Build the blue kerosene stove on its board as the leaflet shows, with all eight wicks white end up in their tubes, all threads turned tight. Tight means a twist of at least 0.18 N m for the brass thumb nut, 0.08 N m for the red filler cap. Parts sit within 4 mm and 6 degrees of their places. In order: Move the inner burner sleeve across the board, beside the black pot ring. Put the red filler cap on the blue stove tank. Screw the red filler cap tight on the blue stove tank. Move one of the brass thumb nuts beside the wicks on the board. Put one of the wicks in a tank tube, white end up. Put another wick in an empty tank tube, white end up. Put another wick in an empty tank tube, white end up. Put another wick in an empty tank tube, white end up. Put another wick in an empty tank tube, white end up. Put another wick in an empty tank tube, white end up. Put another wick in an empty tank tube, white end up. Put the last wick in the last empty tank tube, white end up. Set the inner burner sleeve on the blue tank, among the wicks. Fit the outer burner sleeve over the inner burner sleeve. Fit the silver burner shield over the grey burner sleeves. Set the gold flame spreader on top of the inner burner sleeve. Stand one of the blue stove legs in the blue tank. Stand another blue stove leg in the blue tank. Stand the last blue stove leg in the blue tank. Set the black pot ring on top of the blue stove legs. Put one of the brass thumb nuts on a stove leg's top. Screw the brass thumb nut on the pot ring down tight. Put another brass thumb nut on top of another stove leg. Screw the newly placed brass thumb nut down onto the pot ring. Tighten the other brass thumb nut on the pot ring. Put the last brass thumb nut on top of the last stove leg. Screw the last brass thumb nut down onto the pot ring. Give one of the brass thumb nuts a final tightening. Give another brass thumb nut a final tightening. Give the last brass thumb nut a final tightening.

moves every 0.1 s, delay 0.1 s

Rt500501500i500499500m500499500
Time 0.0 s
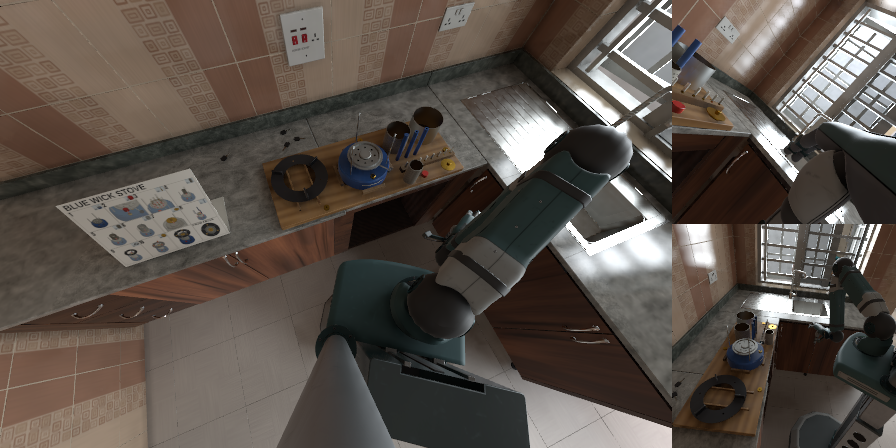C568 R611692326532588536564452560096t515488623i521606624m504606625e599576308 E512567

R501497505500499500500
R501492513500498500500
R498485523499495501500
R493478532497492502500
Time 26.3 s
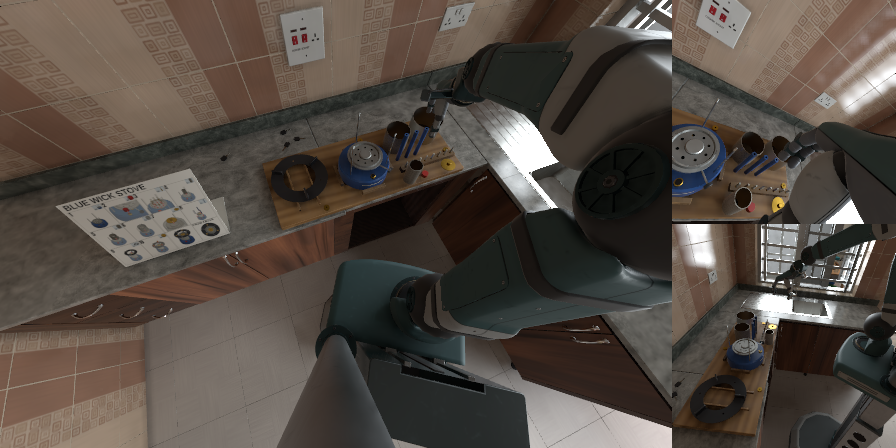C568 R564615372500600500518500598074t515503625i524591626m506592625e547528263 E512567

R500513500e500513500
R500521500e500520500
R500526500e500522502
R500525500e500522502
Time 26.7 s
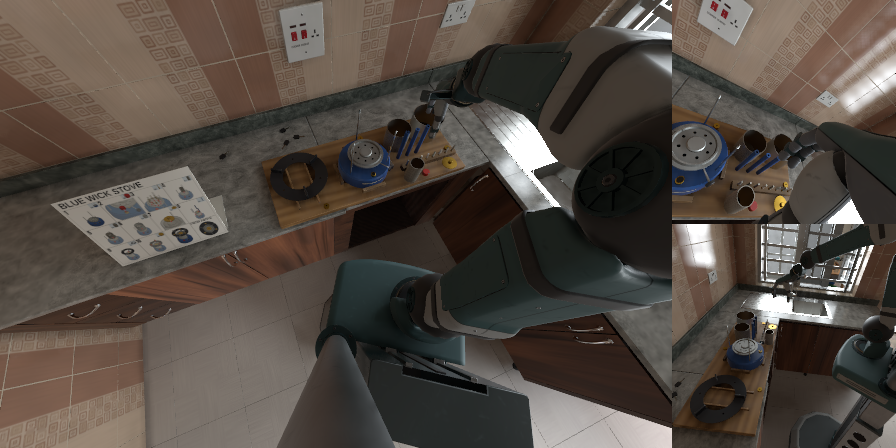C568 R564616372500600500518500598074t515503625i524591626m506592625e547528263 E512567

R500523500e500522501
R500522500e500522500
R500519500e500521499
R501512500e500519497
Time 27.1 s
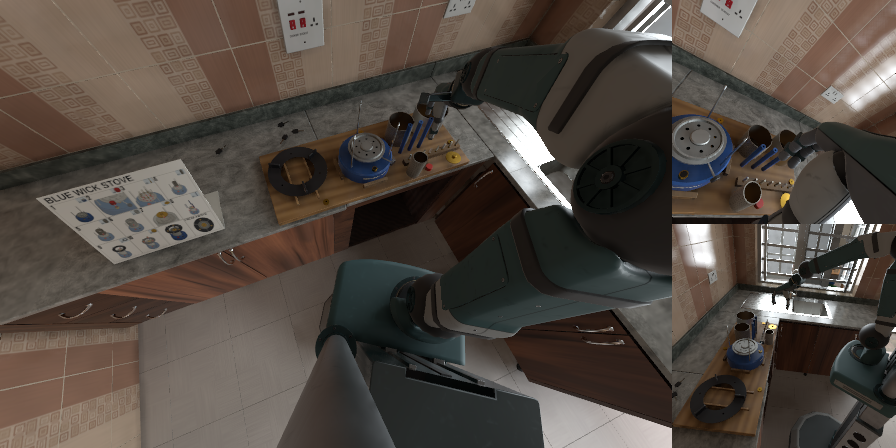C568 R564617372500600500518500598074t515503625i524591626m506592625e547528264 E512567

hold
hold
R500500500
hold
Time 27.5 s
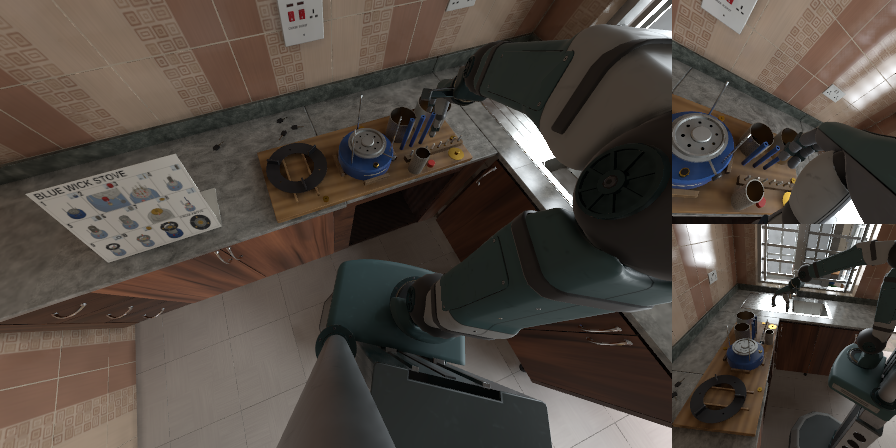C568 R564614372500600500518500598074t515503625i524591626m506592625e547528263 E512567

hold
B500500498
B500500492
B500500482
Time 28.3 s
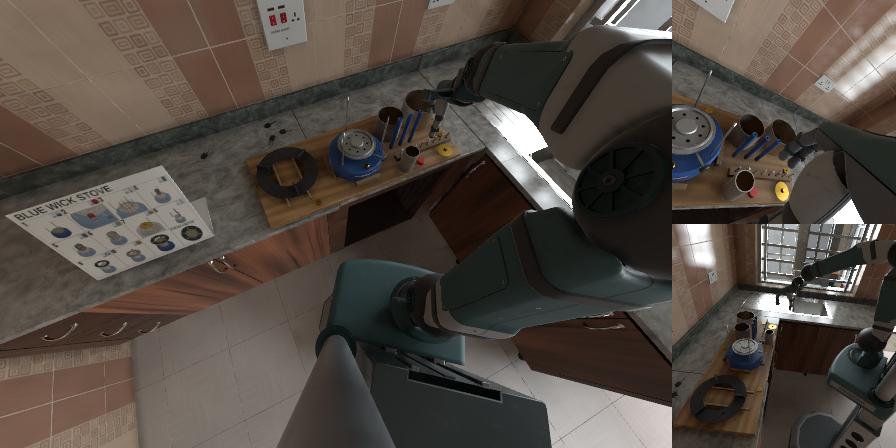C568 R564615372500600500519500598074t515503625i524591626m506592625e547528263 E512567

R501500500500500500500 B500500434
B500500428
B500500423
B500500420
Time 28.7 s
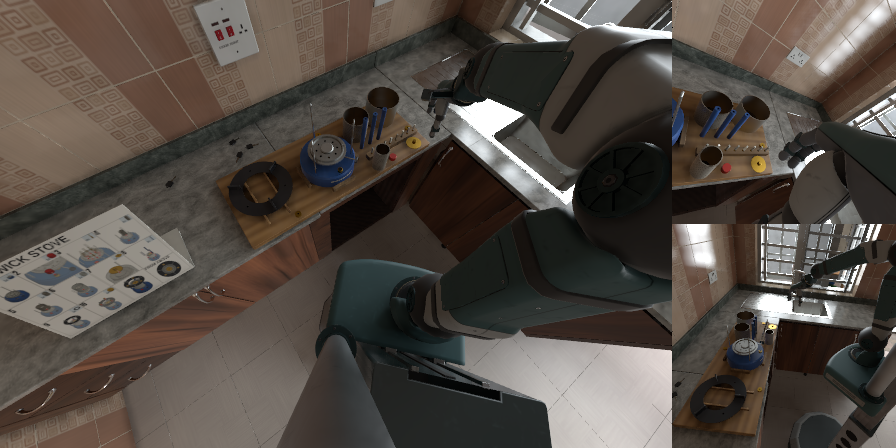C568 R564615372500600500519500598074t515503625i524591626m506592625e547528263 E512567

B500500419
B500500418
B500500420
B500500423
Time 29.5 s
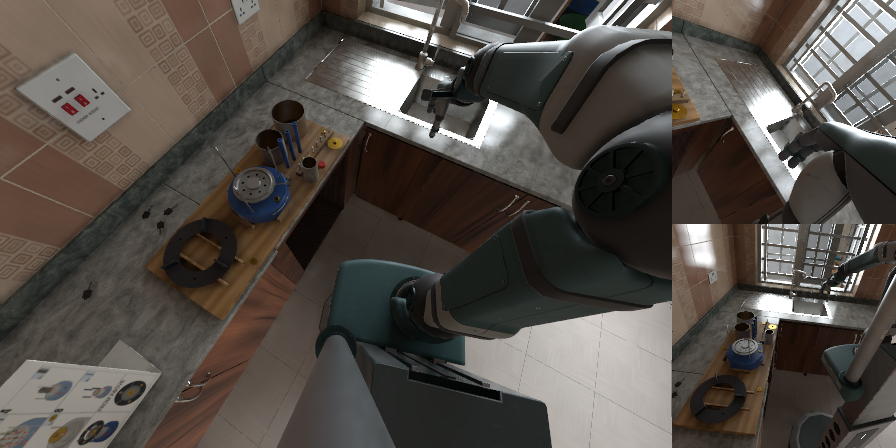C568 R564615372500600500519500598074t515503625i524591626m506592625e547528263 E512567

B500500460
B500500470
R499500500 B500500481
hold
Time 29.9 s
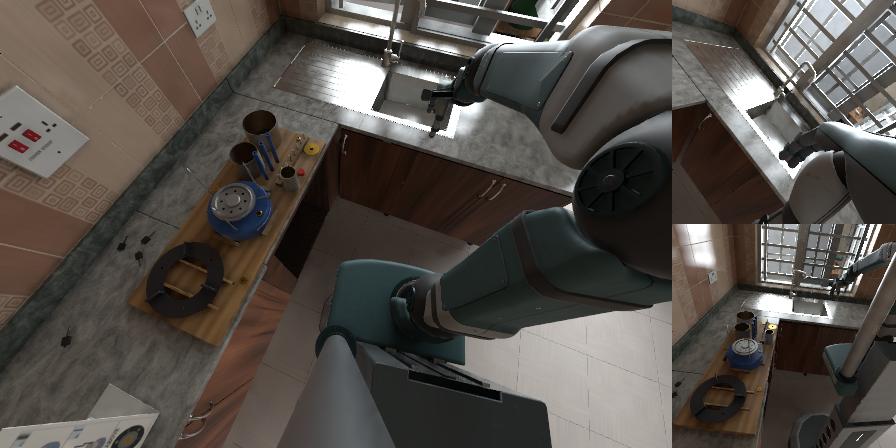C568 R564615372500600500519500598074t515503625i524591626m506592625e547528263 E512567

B505500499
B514500501
B525500501
R501502503 B535500500
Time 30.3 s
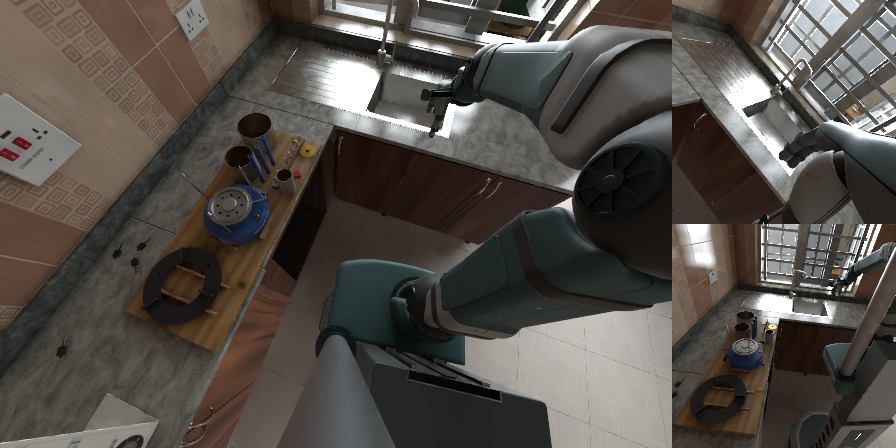C568 R564615372500600501519499598074t515503625i524591626m506592625e547528264 E512567

B545500500
B553500500
B559500500
B564500500
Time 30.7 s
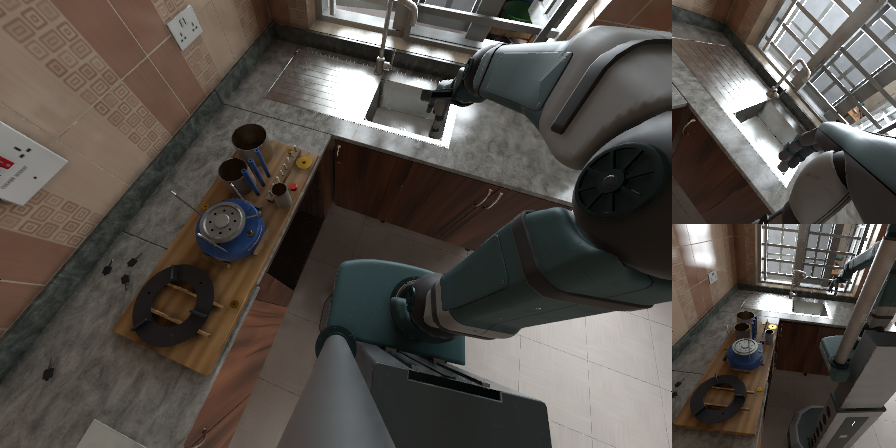C568 R564615372500600500519500598074t515503625i524591626m506592625e547528263 E512567

B568500500
B570500500
B570500500
B568500500
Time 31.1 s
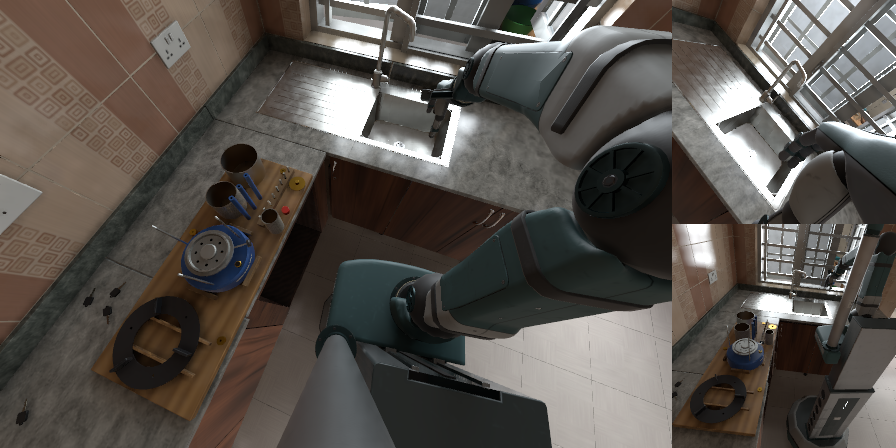C568 R564615372500600500519500598074t515503625i524591626m506592625e547528263 E512567

B565500500
B561500499
B555500499
B548500500
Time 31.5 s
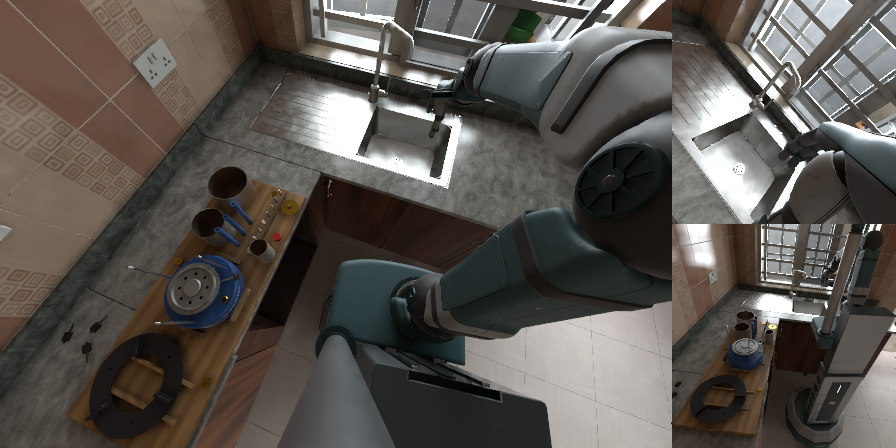C568 R564615372500600500519500598074t515503625i524591626m506592625e547528263 E512567

B539500500
B529500500
B519500500
hold
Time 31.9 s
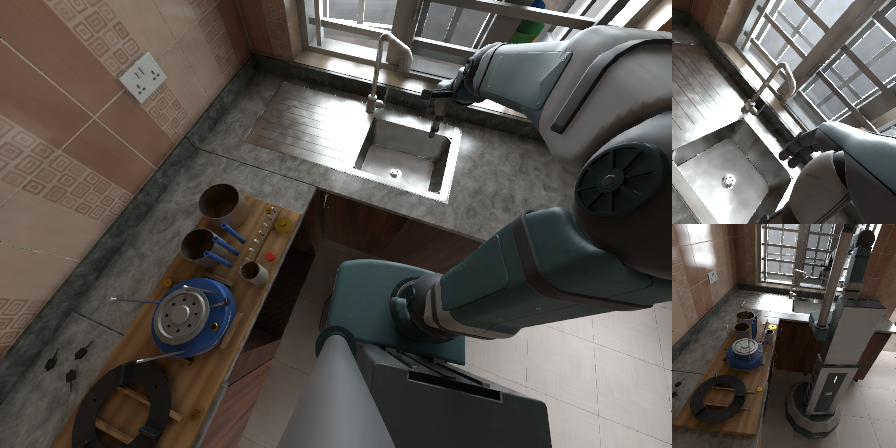C568 R564615372500600500519500598074t515503625i524591626m506592625e547528262 E512567

B502500504
B500500510
B500500519
B499500528
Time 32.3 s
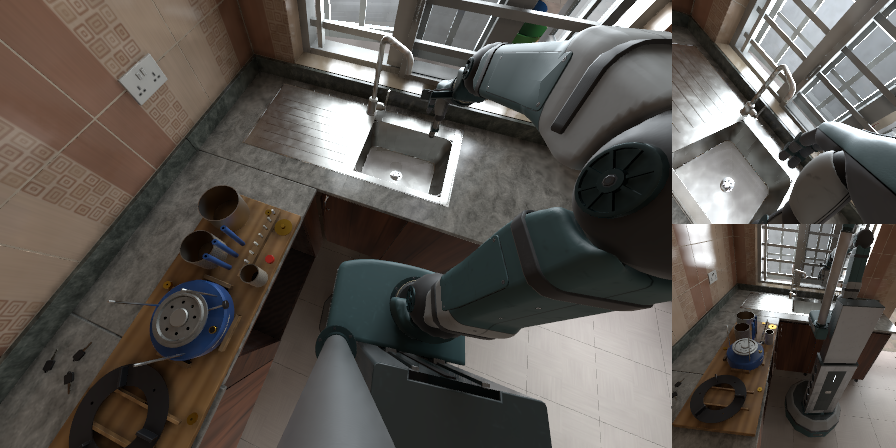C568 R564615372500600500519500598074t515503625i524591626m506592625e547528263 E512567

R499500500 B500500536
B500500543
R499500500 B500500550
B500500557
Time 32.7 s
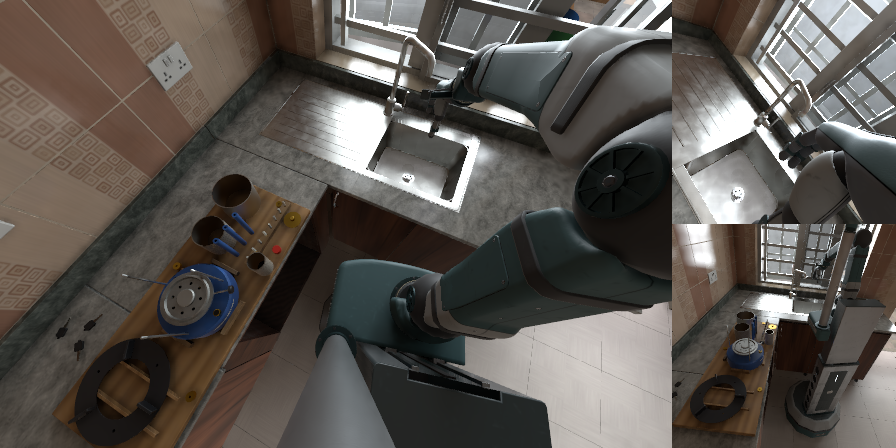C568 R564615372500600500519500598074t515503625i524591626m506592625e547528263 E512567

B500500563
B500500569
B500500574
R499500500 B500500577
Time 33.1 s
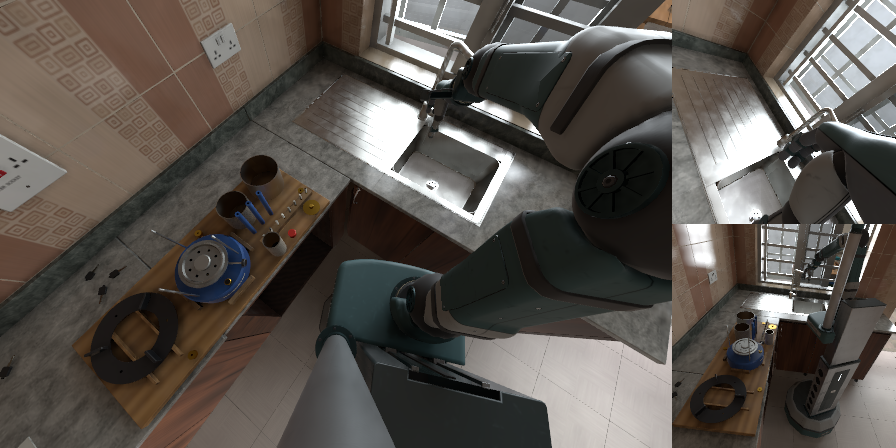C568 R564615372500600500519500598074t515503625i524591626m506592625e547528263 E512567

B500500580
B500500583
B500500585
B500500586
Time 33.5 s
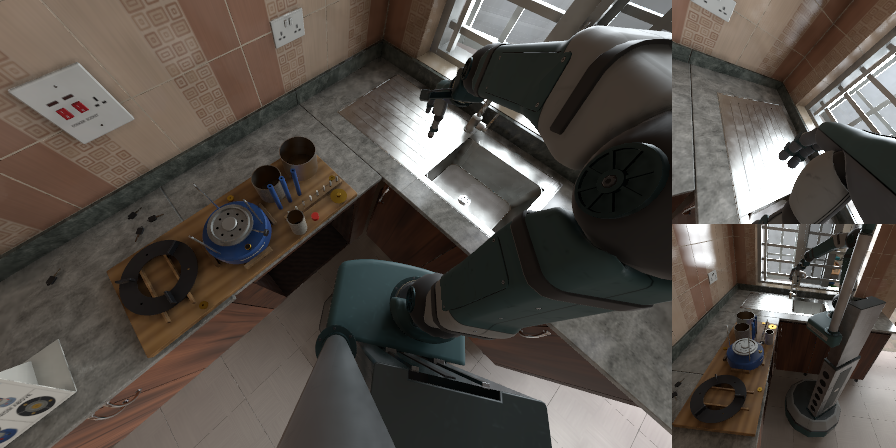C568 R563615372500600500519500598074t515503625i524591626m506592625e547528263 E512567

B500500586
B500500585
B500500583
B500500580
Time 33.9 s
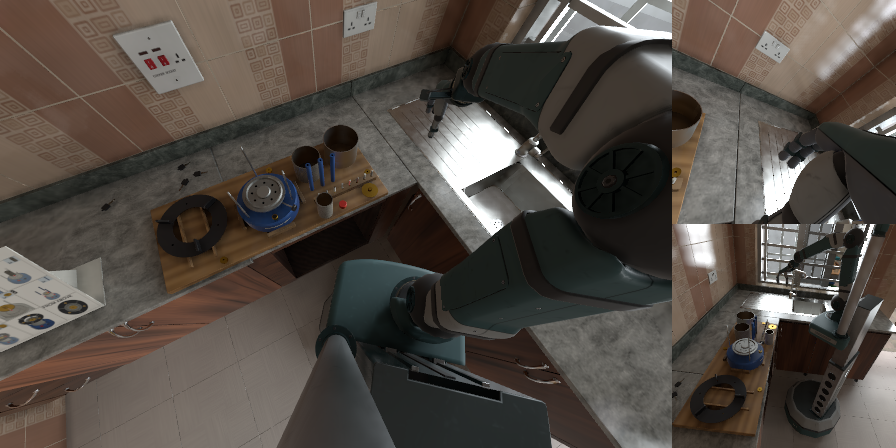C568 R563615372500600500519500598074t515503625i524591626m506592625e547528263 E512567

B500500577
B500500574
B500500569
B500500563
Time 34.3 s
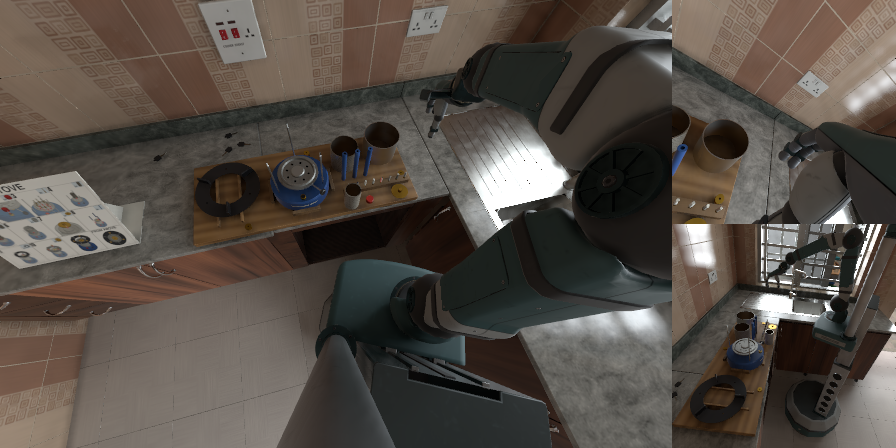C568 R563615372500600500519500598074t515503625i524591626m506592625e546528263 E512567

B500500556
B500500550
R501500500 B500500543
B500500535
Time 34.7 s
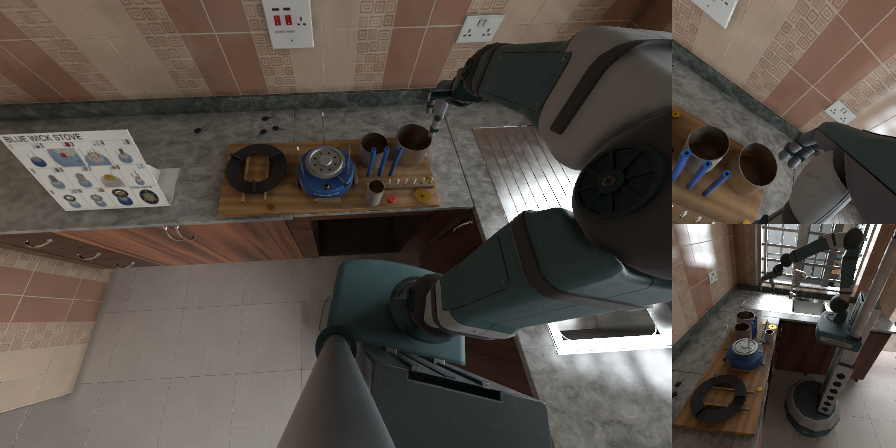C568 R563615372500600500519500598074t515503625i524591626m506592625e547528263 E512567

B500500527
B500500519
B500500511
R501499500
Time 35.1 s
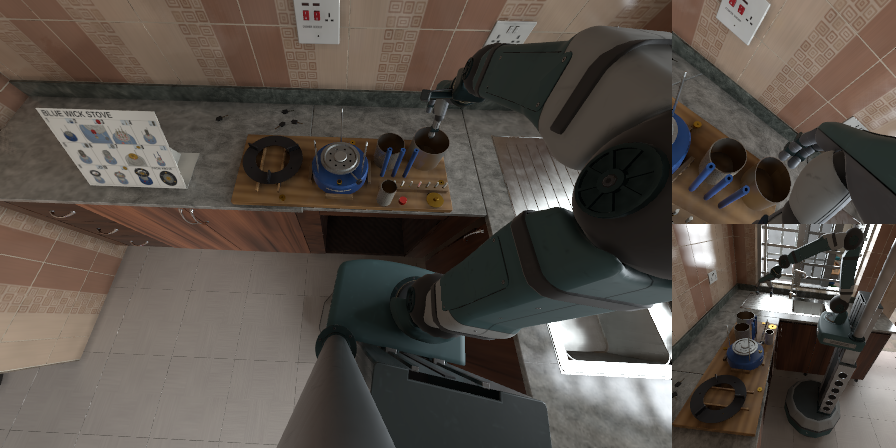C568 R564615372500600500519500598074t515503625i524591626m506592625e547528263 E512567

hold
hold
hold
R498508498
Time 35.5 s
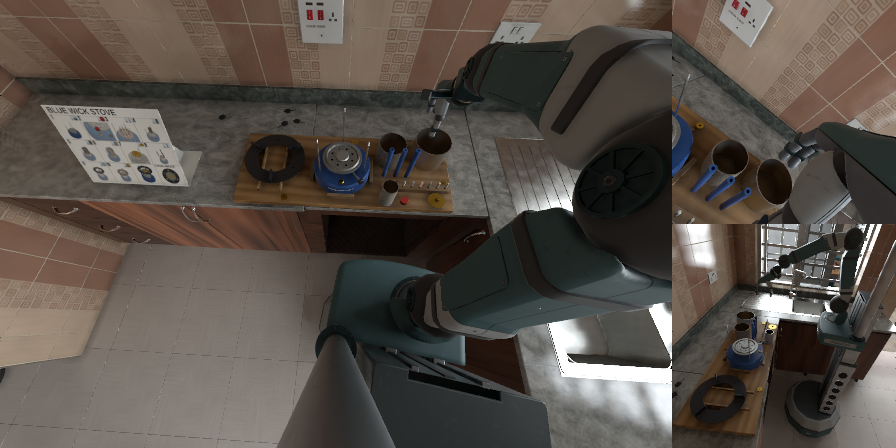C568 R564615372500600500519500598074t515503625i524591626m506592625e547528263 E512567

R496517496500499500500
R494528494
R492537492500498500500
R490544490500498500500
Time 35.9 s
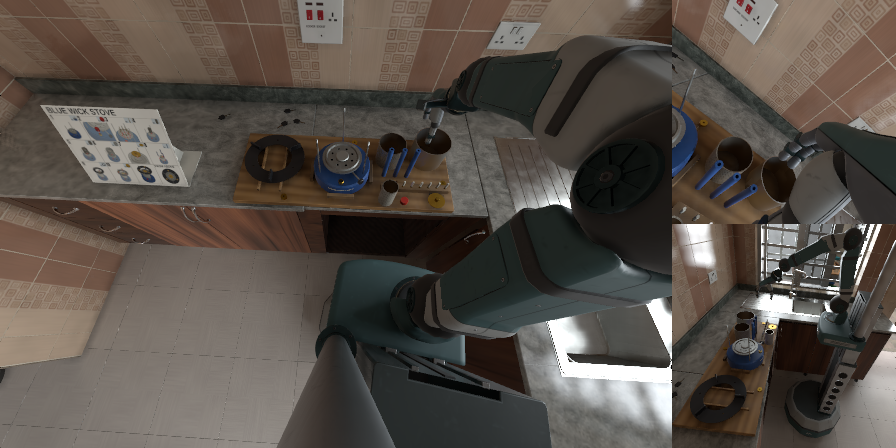C568 R562624370500600500518500598074t515503625i524591626m506592625e547528266 E512567

R489547490500498500500
R488549489500498500500
R488549489500497500500
R487549489500497500500
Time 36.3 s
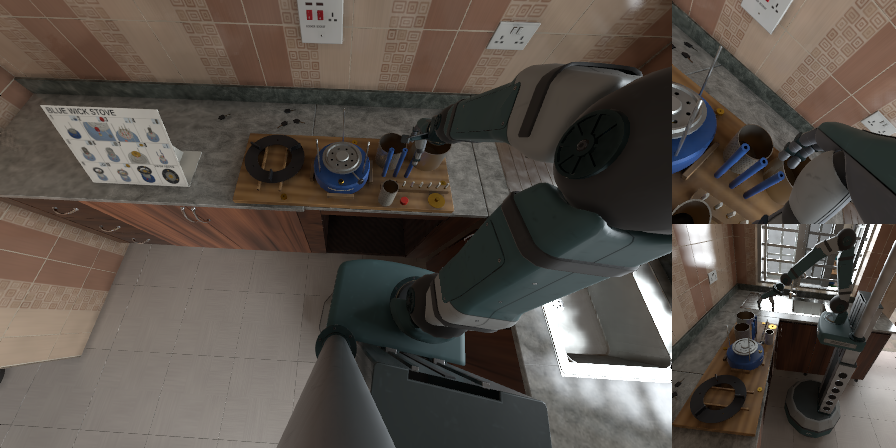C568 R558641366500600500515500599074t515503625i524591626m506592625e548530272 E512567

R488548489500497500500
R489545490
R490539491500498500500
R492530493
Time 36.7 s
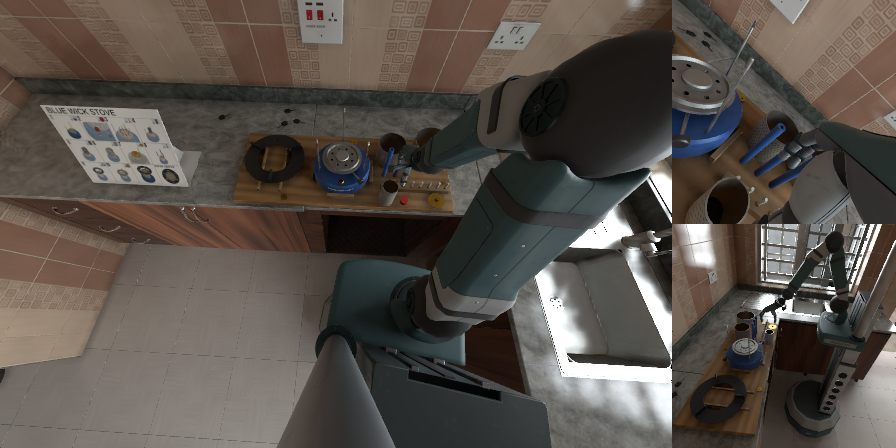C568 R553661362500600500511500599074t515503625i524591626m506592625e549534286 E512567

R495520495500499500500
R497510498
R499503499
hold
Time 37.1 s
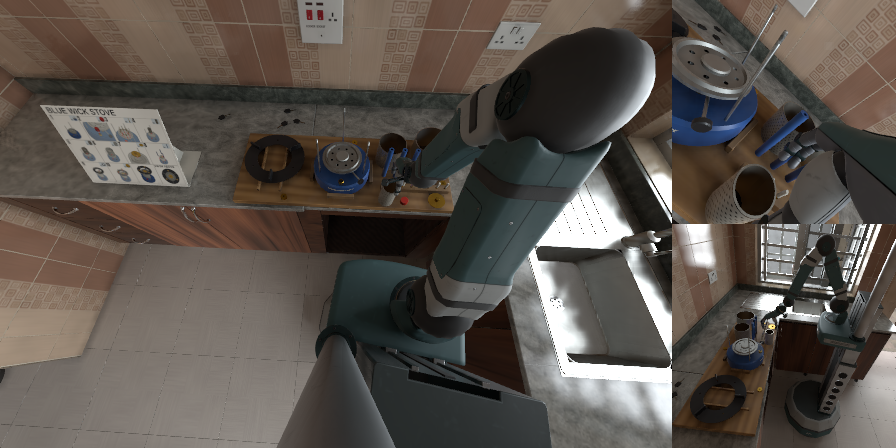C568 R551670360500600500509500600074t515503625i524591626m506592625e549538294 E512567

hold
R498506500500499500500
R496512500
R495516500500499500500
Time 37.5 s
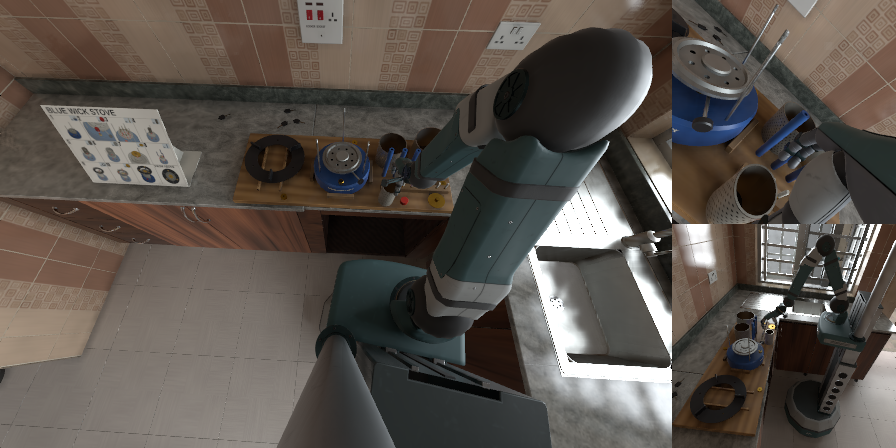C568 R550672360500600500508500600074t515503625i524591626m506592625e549539297 E512567

R495517500500499500500
R495516499500499500500
R496513499500499500500
R497507500
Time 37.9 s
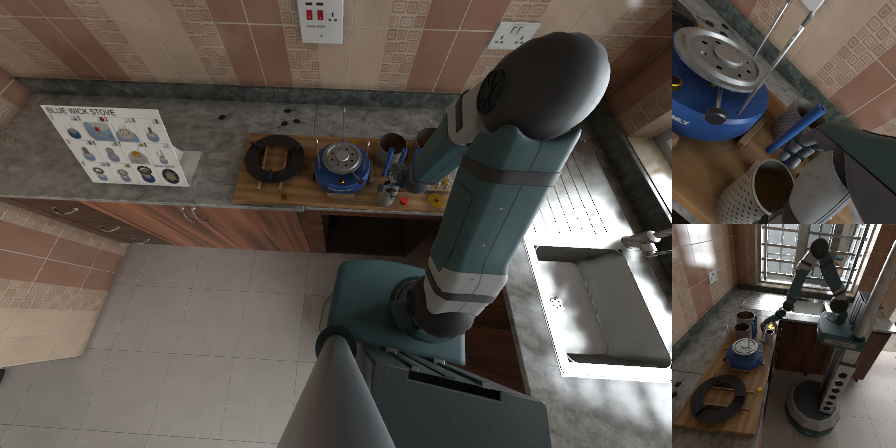C568 R549678359500600500507500600074t515503625i524591626m506592625e548542301 E512567

R499502500
hold
hold
Rt500503500i500496500m500495500
hold
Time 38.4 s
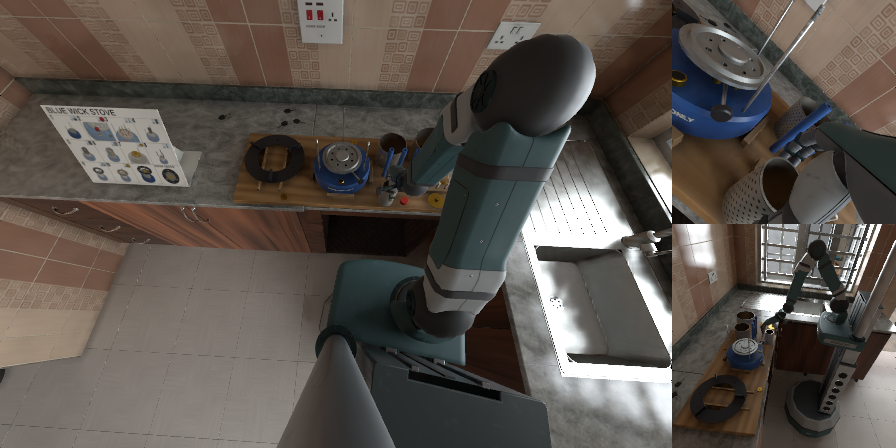C568 R548680359500600500507500600074t515503625i524591626m506592625e548544303 E512567

Ri500496500m500495500
Rt500503500i500496500m500495500
Rt500503500i500496500m500495500
Rt500503500i500496500m500495500
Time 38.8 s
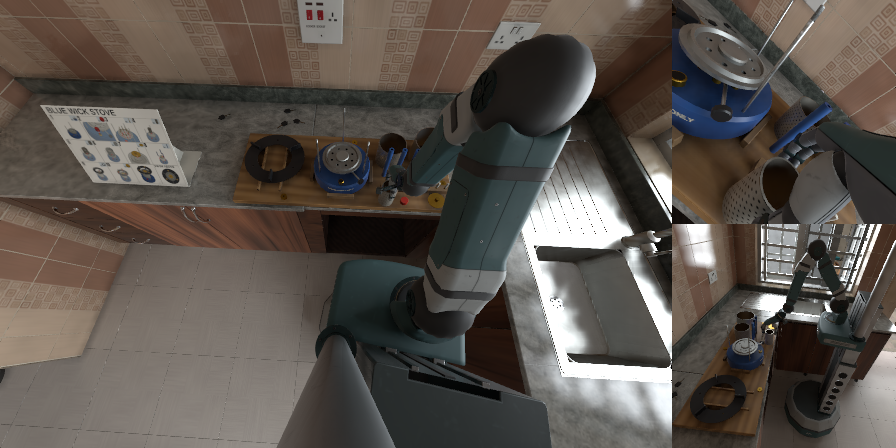C568 R548680359500600500507500600064t515506625i524586626m506585625e548543303 E512567

Rt500503500i500496500m500495500
Rt500503500i500495500m500495500
Rt500503500i500495500m500495500
Rt500499500i500495500m501500500
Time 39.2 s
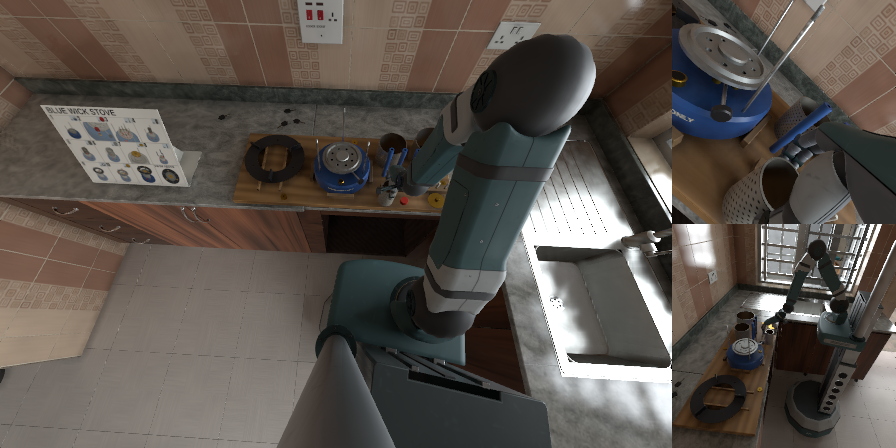C568 R548680359500600500507500600056t515509625i524581626m506580626e548543303 E512567

Rt500501500i500499500m500499500
Rt500507499i500498499m500497499
Rt501513499i499496499m500494498
Rt501514499i499494499m500493498
R499499500t501514499i499492500m500492499
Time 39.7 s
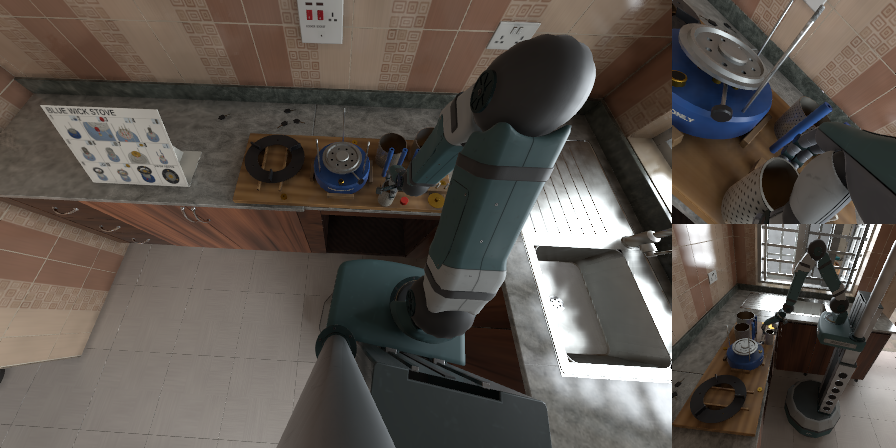C568 R548680359500600500507500600054t515510624i524579625m506578625e548544303 E512567

R494494498500498500500t500514499m500492499
R486488495500496500500
R475482491501493500500
R465478487500490500500
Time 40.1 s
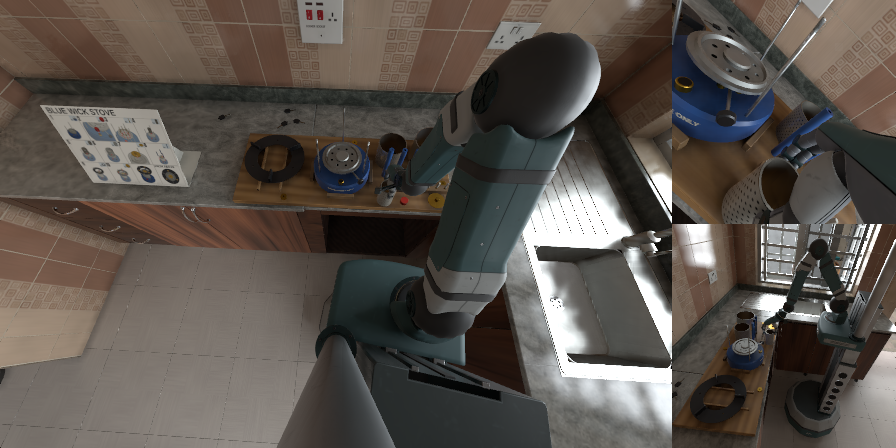C568 R545678358500600500504500600053t515510624i524578626m506578625e547542301 E512567

R458475485500488500500
R454474485500487500500
R449477487500486501500
R446483491499486501500
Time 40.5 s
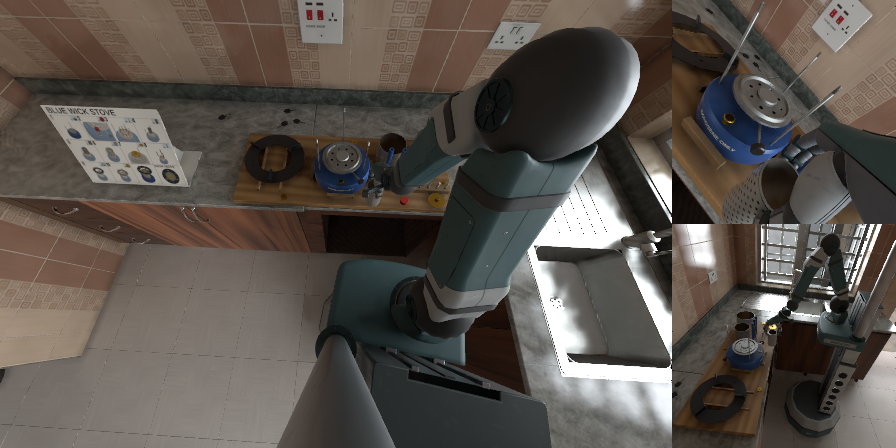C568 R530668353501600501487500599053t515510624i524578626m506578625e541535288 E512567

R443492497499485501500
R441499501500485501500
R441505504500486501500
R441507505500487501500
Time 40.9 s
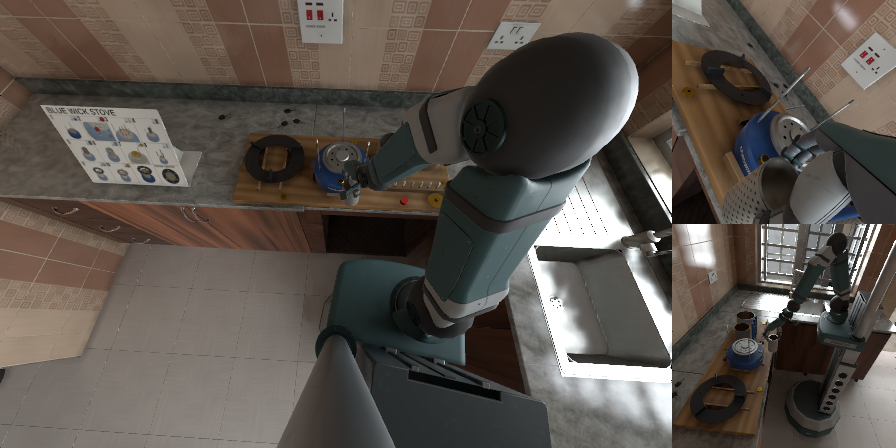C568 R508664352501600500467500594053t515510624i524578626m506578625e534534285 E512567

R441508506499488501500
R441508507500489501500
R443511511500490501500
R448515516500492501500
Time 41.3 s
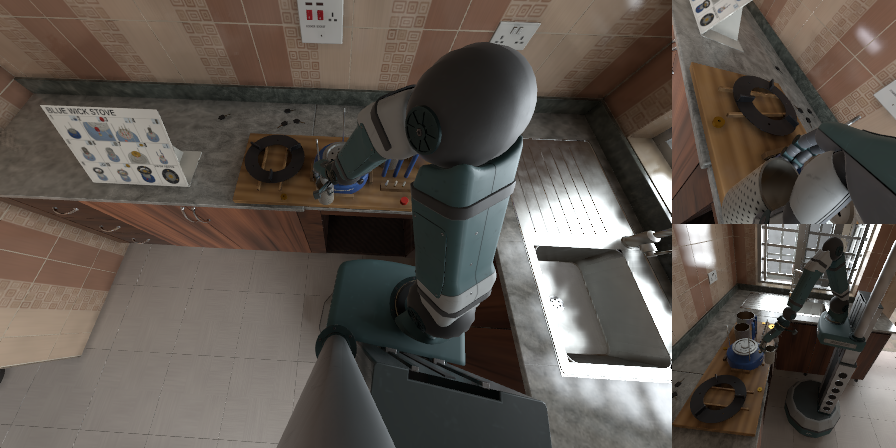C568 R485667355501600500451500587053t515510624i524578626m506578625e524539291 E512567

R456519522500495501500
R465520525
R476517522500499501500
R485512516
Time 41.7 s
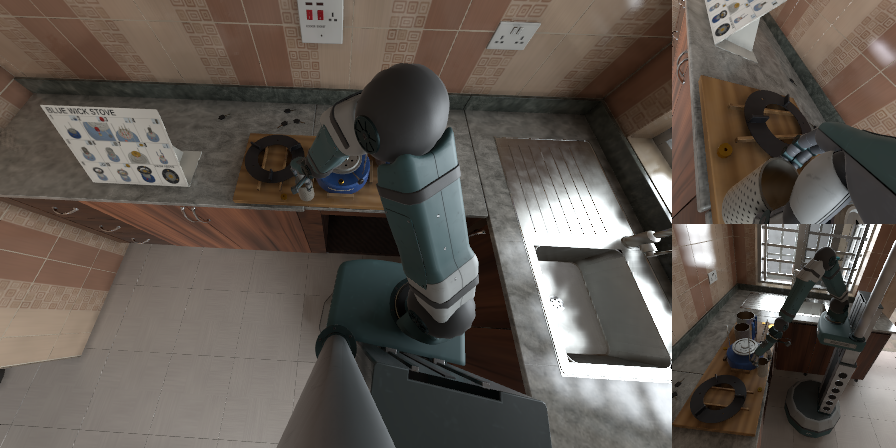C568 R467674364501600499444501583053t515510624i524578626m506578625e514549300 E512567

R493506508
hold
hold
hold
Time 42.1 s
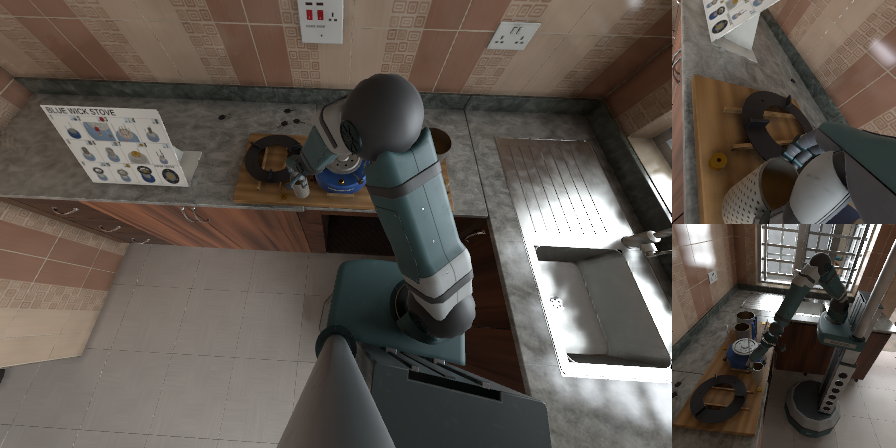C568 R463677368500600500444500583053t515510624i524578626m506578625e511553304 E512567

R499503500
R499506501
R499507501
R499506501
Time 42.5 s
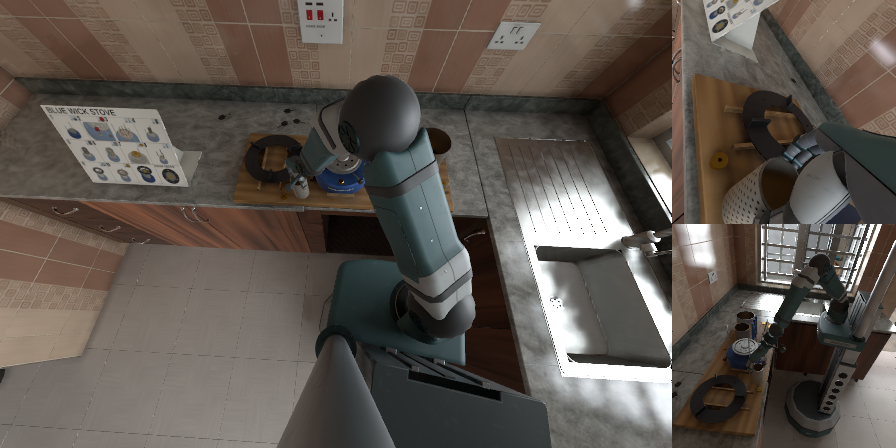C568 R462679368500600500444500583053t515510624i524578626m506578625e510554304 E512567

R499504500
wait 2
Rt501507500i500497500m500496500
Rt501500500i500499500m500499500
Rt500498500i500502500m500502500
Rt500496500i500504500m500504500
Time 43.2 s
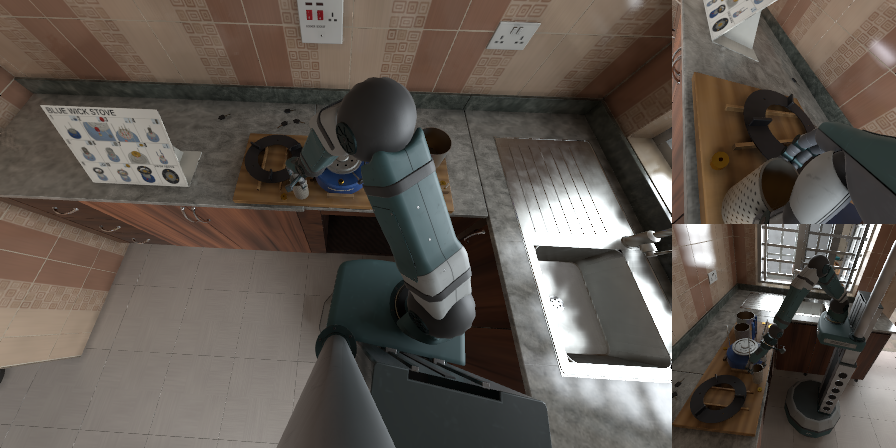C568 R462680368500600500444500583055t515508624i524579626m506578626e510555305 E512567

Rt500491500i500513500m500513500
hold
Rt500498500i500507499
Rm500502499
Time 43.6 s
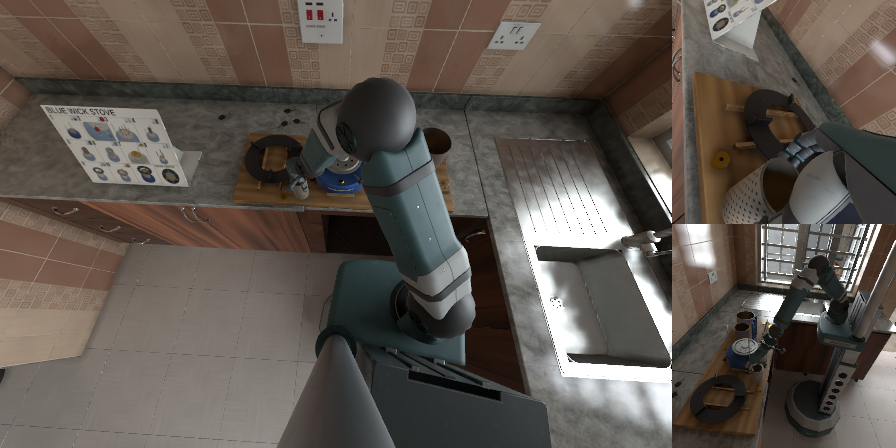C568 R462680368500600500444500583075t515500624i524591626m506590626e510555305 E512567

R501496500
R504490501
R508484501
R512479501501501499500
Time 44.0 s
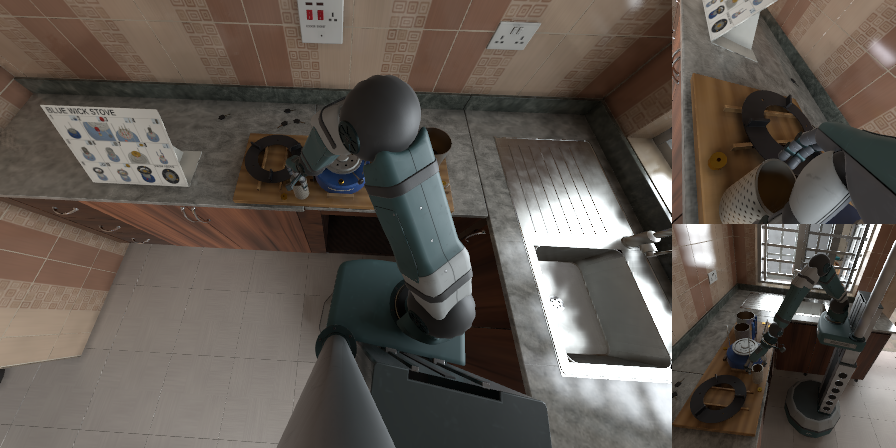C568 R463678368500600500444500583073t515503624i524590625m506590625e511554304 E512567

R514480500501500499500
R514487499502500499500
R511494499
hold
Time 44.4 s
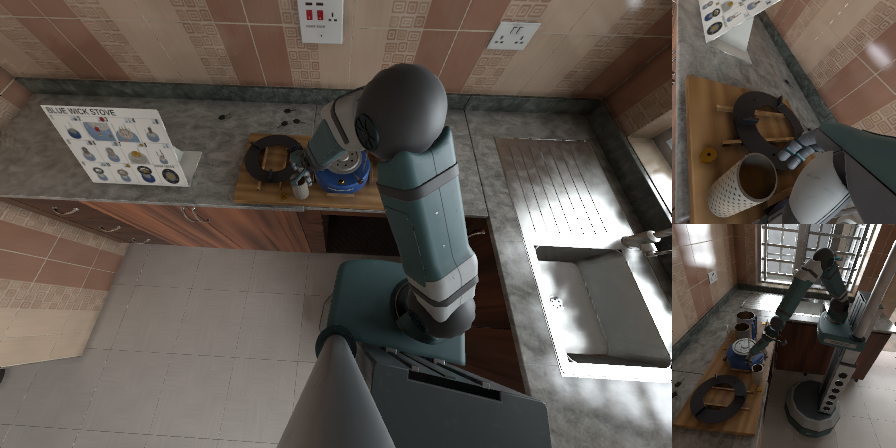C568 R468671368501600502444499583073t515503624i524590625m506590625e515548301 E512567

R502500501500499499500
hold
R500500500500500500500
R500499500m500499500
Rt500497500i498505501m499488498
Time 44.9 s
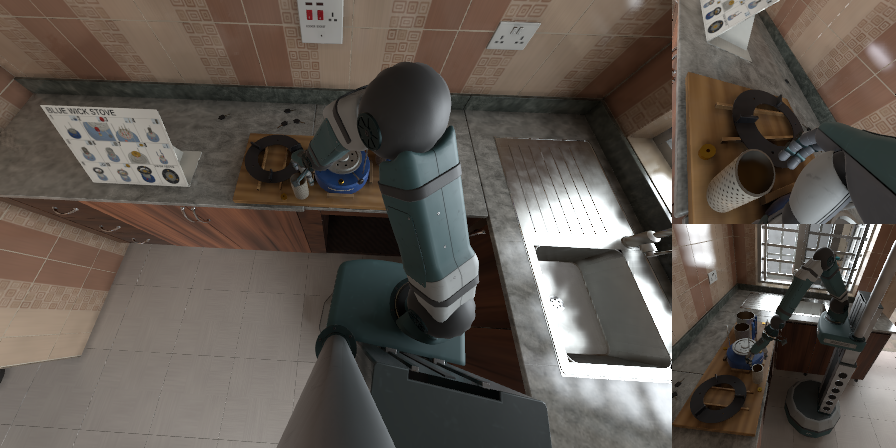C568 R469671368502600502444499583073t515503624i524590625m506590625e516548300 E512567

Rt500491500i495510500m498469483
Rt500487499i493511499m499457461
Rt500488498i493510498m501467455
hold
